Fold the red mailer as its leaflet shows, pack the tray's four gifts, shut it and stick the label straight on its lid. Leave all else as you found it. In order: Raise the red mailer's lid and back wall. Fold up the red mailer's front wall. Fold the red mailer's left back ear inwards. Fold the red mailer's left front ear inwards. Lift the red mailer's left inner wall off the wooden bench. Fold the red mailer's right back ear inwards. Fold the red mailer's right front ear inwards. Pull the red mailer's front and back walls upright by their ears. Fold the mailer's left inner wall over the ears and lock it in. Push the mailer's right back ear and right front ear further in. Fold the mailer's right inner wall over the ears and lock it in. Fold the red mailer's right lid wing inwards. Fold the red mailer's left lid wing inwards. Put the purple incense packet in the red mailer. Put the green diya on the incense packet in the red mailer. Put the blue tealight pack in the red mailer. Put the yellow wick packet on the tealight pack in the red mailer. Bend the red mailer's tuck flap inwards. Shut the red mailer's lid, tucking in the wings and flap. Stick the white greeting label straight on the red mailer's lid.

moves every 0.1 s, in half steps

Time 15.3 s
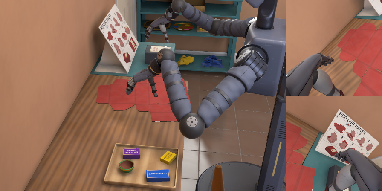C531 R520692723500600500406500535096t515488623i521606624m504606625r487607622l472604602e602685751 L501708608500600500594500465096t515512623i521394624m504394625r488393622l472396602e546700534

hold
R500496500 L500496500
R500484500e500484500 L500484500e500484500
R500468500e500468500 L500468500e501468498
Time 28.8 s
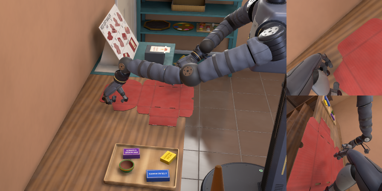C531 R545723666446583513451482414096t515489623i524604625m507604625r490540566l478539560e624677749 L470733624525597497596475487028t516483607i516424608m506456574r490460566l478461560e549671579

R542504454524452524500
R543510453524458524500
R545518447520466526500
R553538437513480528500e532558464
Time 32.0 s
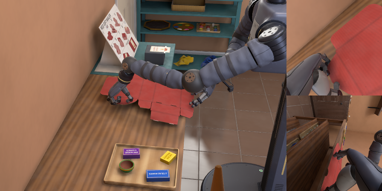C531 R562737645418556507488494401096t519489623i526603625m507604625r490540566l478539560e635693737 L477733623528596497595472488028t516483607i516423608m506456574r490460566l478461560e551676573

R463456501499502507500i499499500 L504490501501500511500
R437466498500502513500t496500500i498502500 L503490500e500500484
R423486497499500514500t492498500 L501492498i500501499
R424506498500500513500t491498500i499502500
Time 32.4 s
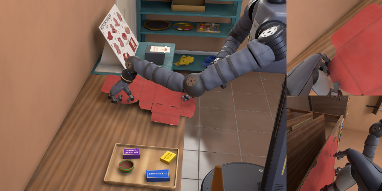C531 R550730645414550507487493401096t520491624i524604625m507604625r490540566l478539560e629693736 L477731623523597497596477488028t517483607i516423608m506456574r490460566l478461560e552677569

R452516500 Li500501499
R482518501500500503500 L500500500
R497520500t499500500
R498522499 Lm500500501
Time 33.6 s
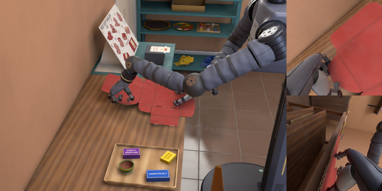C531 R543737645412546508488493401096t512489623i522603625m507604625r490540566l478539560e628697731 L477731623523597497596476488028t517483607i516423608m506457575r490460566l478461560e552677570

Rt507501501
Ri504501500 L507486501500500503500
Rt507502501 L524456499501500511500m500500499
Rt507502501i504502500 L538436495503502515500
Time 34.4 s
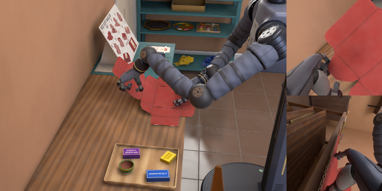C531 R543736645412546507488493401096t514489623i524604625m507604625r490540566l478539560e628697731 L488714620508600497595491470029t517483607i516422608m506457573r490460566l478461560e556680552

L527472483502562501500i501505498m500499501
L525472484503564500500
L525472484501564496500
L524474486502562491500m500500501
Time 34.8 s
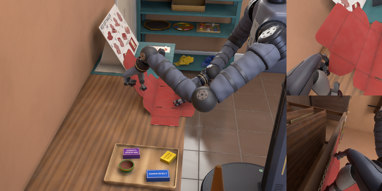C531 R543736645412546507488493401096t514489623i524604625m507604625r490540566l478539560e628697731 L494708616507600495570491429028t517483607i516424607m506456574r490460566l478461560e557676542

Rt508502500 L523478488504560485500
Ri502500500 L524482489505560481500i500502500
L524484489508560481500
L525488492509560479500
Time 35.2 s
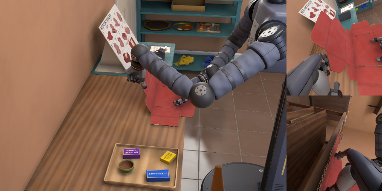C531 R543736645412546508488493401096t514489623i524604625m507604625r490540566l478539560e628697732 L500703614516598493530489405027t517483607i516425607m506456575r490460566l478461560e554672542

L526492493512560479500
Rt509503501 L527496496513560480500i500500501
Rt509504501 L528498497515560481500
L527510509513548487500
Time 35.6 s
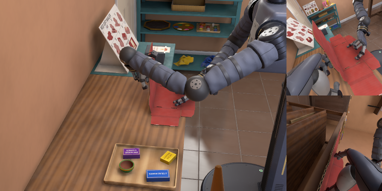C531 R543736645412546507488493401096t514489623i524604625m507604625r490540566l478539560e628697732 L506702612528596493484497401027t517483607i516425608m506456575r490460566l478461560e550669550

L519530528505524494500
Ri501500500 L511546540i500499500
L507552542i500498500
L508556538
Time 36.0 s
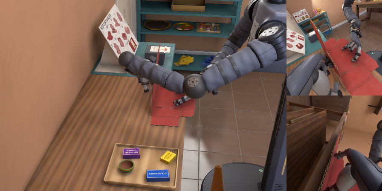C531 R543736645412546508488493401096t515490623i524605625m507604625r490540566l478539560e628697732 L510710620530595492473500404027t517483607i516425608m506456575r490460566l478461560e550672558

L508558535
Rt508503500 L506562528499500502500i500498500
Rt507503500i502499500 L504564521
L508556512498500506500e507514503
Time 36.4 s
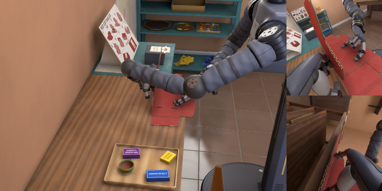C531 R543737645412546508488493401096t514491623i524605625m507604625r490540566l478539560e628697732 L511723626530595492473500404028t517483607i516424607m506456575r490460566l478461560e551676564

L519532502496502515500e514518470
Rt506502501 L525512494497502523500
Rt505503500 L528508494496500527500
L528510494497500529500
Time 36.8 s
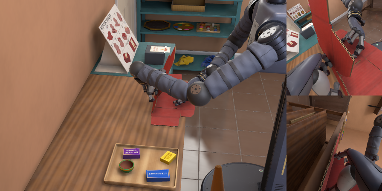C531 R543737645412546507488493401096t514490623i524603625m507604625r490540566l478539560e628697732 L515727626515598489473494404029t517483607i516423607m506456575r490460566l478461560e555680556

Rt506503501 L527514496497500529500i500500501
L524514496497500523500
Rt505502501i502502499 L518512497497500516500
Ri502503498 L513510497498502509500i500500501
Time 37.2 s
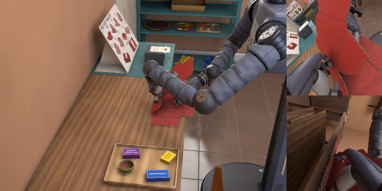C531 R543737645412546507488493401096t514492623i524602625m507604625r490540566l478539560e628697732 L520730626498599488475488404029t517483607i516423607m506456575r490460566l478461560e559683548

Ri502504498
L503504500500500500500
Ri502505498 L501504498
L494500498499500494500i500500501
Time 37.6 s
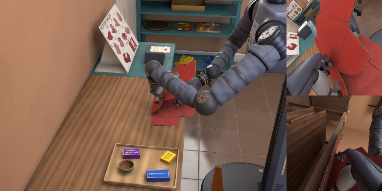C531 R543737645412546508488493401096t514492623i524604625m507604625r490540566l478539560e628697732 L520730626497599488474488404028t517483607i516424608m506456575r490460566l478461560e560684547

Ri502505497 L483492499501500483500
L468488502503500471500
Ri502506497 L458488505503500461500
L460484501502498463500
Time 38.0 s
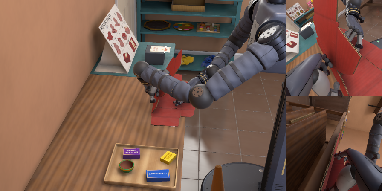C531 R543737645412546508488493401096t514492623i524605625m507604625r490540566l478539560e628697732 L515728626517598490473495404028t517483607i516424608m506456575r490460566l478461560e555680556

L464478494503498474500
Ri502506497 L466464478503498487500i500500499
L467442461504498495500
L466430450
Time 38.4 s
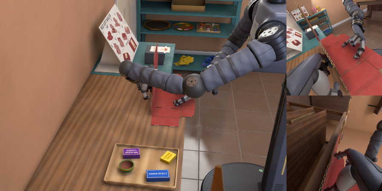C531 R543737645412546508488493401096t513493623i524606624m507604625r490540566l478539560e628697732 L508719622530595492474501403028t517483607i516424608m506456575r490460566l478461560e550673561

L461430440
L459442436
Ri503505497 L462462436
L478482441499496504500
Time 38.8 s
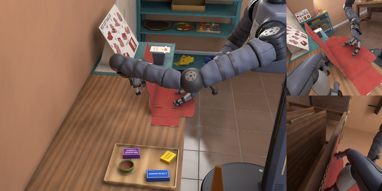C531 R542737645412546508488493401096t513494623i524606624m507604625r490540566l478539560e628697732 L500707608530595493474501403028t517483607i516424608m506456575r490460566l478461560e546665557

L508496452498488512500
L531500458499480517500e545532400
L541500461499476520500
R502490501 L552506477500470523500
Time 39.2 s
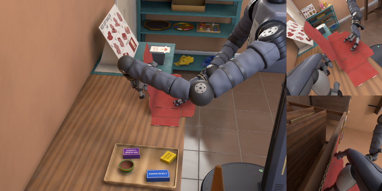C531 R542737645412546508488493401096t514494623i524606624m507604625r490540566l478539560e628697731 L504706598519598495487498401028t517483607i516424608m506456575r490460566l478461560e555670538

R504470501e482484519 L562512499501462524500
R499460514499498489500t502499500i500502499 L570514515502458522500
R488462534497498469500t498497500i498499500 L572512522506454521500
R480466548497498459500t497496500i498498501 L568512537507452516500
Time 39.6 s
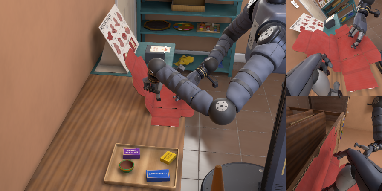C531 R542730648417556506488493401096t518492623i525605625m507604625r490540566l478539560e619688739 L518709600502600500520500402028t517483607i516424608m506456575r490460566l478461560e572677520

R478470549498496455500 L559512550511450509500
R477474548496496453500 L556512558513448506500
R475476544496498453500 L555512560513446506500
R474486536498498455500 L554514557514448508500
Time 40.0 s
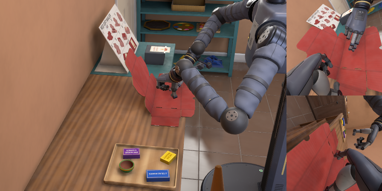C531 R538725659440580503488495401096t515489623i524604625m507604625r490540566l478539560e604665749 L530712612494599508556510418028t517483607i516424608m506456575r490460566l478461560e581685519

R473498524498498458500e433410497 L553516553510452510500
R471504520497500459500e434418486 L548516549508454512500
R469506519497502462500e447442480 L544516548508456512500
R469508519499500463500e461474479 L545516546507456511500
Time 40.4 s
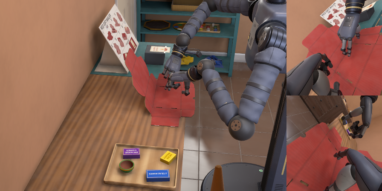C531 R532726664467594502487497401096t515489623i524604625m507604625r490540566l478539560e591648747 L541715624483598512579521443028t517483607i516424608m506456575r490460566l478461560e593701532

R471510520499500460500 L549518550506454512500
R469508519495500458500 L554522554506450515500
R481504511497498469500 L565544544506450518500
L573568531503454518500
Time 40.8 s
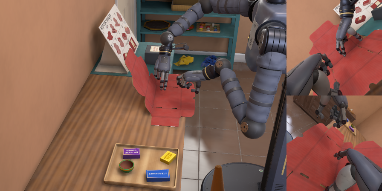C531 R527728668494600500488499401096t515489623i524604625m507604625r490540566l478539560e585650741 L553721634469595508592532477028t517483607i516424608m506456575r490460566l478461560e612713552

L553552514502472514500
L520518504499490507500
hold
L496502499
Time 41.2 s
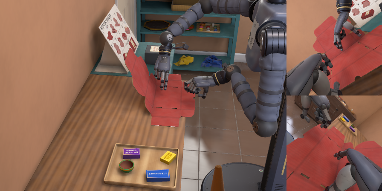C531 R528728668494600500488499401096t515489623i524604625m507604625r490540566l478539560e585650741 L560728636462593505592538489028t517483607i516424608m506456575r490460566l478461560e622715556

hold
hold
hold
hold
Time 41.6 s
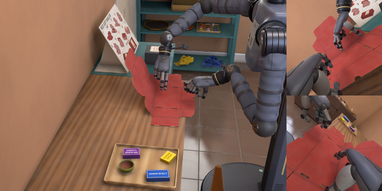C531 R528728668494600500488499401096t515489623i524604625m507604625r490540566l478539560e585650741 L560728636463593504592538488028t517483607i516424608m506456575r490460566l478461560e622715555

R500500500
hold
hold
R504522498500498500500 L506530499501498498500
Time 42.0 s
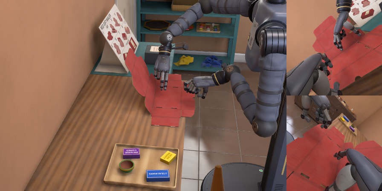C531 R528728668494600500488499401096t515489623i524604625m507604625r490540566l478539560e585650741 L560728636463593504592538488028t517483607i516424608m506456575r490460566l478461560e622715555

R505542497 L507558501501496498500
R505540497 L502566501e503498490
R501528498 L494558501e493498492
R500524500 L482536501e488500498
